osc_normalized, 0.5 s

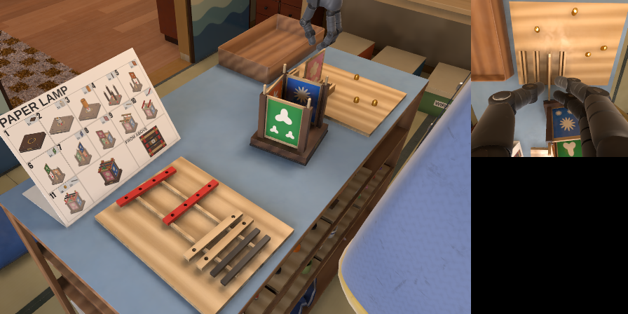R 835 -504 213, 0 0 -100, -98 -20 0, 16, tips 0 -20 177, 15 18 178, -15 18 178. Base. Camera 29 404 797, 60 -43 -68, -58 -81 0

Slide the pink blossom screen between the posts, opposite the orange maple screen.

[0.010, -0.016, -0.032, 0.001, -0.011, 0.082, 0.79, 0.000, 0.000, 0.000, 0.000, 0.000, 0.000, 0.000, 0.000, 0.000, 0.000, 0.000, 0.000]
